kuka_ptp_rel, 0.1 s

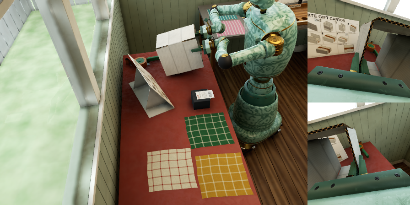R joints 77 47 -84 138 35 -118 127, 525 -185 249, 97 -10 -24, -10 -100 0, 3. L joints 95 18 -101 122 45 -118 140, 538 9 245, 96 -10 -25, -11 -99 0, 3. Torso joints 293. Base. Camera 744 1640 1353, 6 -72 -70, -99 3 -11

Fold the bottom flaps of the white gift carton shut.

R: PTP_REL {A1 1.39, A2 -0.23, A3 2.24, A4 -0.37, A5 5.26, A6 -0.45, A7 -1.13}
R: GRIP(0.5)
L: PTP_REL {A1 1.17, A2 0.28, A3 1.81, A4 -0.29, A5 3.45, A6 1.20, A7 -1.97}
L: GRIP(0.0)
